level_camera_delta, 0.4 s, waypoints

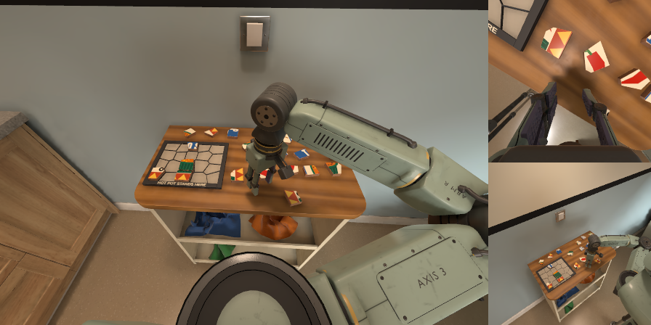R 49 429 307, -3 100 3, 85 1 52, 45. Base. Camera 1341, 0 75 66, 100 0 0

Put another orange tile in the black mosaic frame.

R590508483497530498500 B500500500
